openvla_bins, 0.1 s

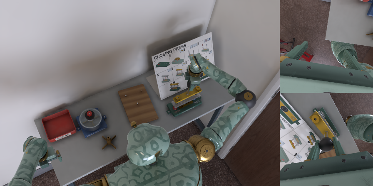R 279 -43 1622, -3 53 85, 12 84 -53, 38. L -425 327 1346, -4 53 85, 91 -34 25, 110. Base. Camera 1559, 3 -53 -85

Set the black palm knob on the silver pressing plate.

128 129 130 128 128 128 0 128 128 128 128 128 128 255 128 128 128
